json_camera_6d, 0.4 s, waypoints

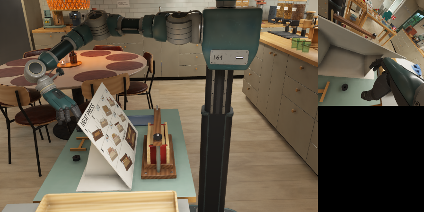R -335 66 1008, 2 92 39, 92 14 -37, 73, tips 15 2 125, 24 91 125, 6 91 126, -10 40 66, -22 39 59. Base. Camera 622, -2 -92 -38
{"arm": {"position": [-0.335, 0.066, 1.008], "rotation": [0.398, -0.367, 0.841, 0.917, 0.136, -0.375], "gripper": 0.073, "thumb": [0.015, 0.002, 0.125], "index": [0.024, 0.091, 0.125], "middle": [0.006, 0.091, 0.126], "ring": [-0.010, 0.040, 0.066], "little": [-0.022, 0.039, 0.059]}, "base": [0.000, 0.000, 0.000]}

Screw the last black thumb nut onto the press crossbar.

{"arm": {"position": [-0.342, 0.149, 1.086], "rotation": [0.391, -0.363, 0.846, 0.920, 0.138, -0.366], "gripper": 0.073, "thumb": [0.014, 0.002, 0.125], "index": [0.024, 0.091, 0.125], "middle": [0.006, 0.091, 0.126], "ring": [-0.010, 0.040, 0.066], "little": [-0.022, 0.039, 0.060]}, "base": [0.000, 0.000, 0.000]}
